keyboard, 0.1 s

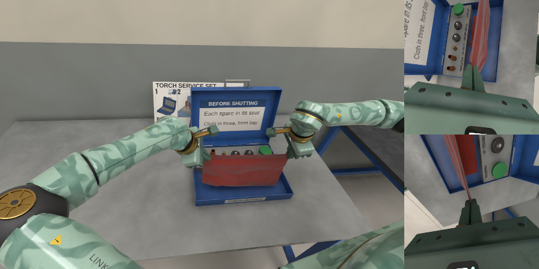R 339 494 439, 19 96 19, -12 -17 98, 2. L 40 486 406, 49 81 31, 2 35 -94, 2. Base. Camera 688, 4 69 73, 100 -5 0

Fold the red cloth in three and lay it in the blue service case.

R> a2 f13 w15 k1 x2 L> a2 f13 w15 x2
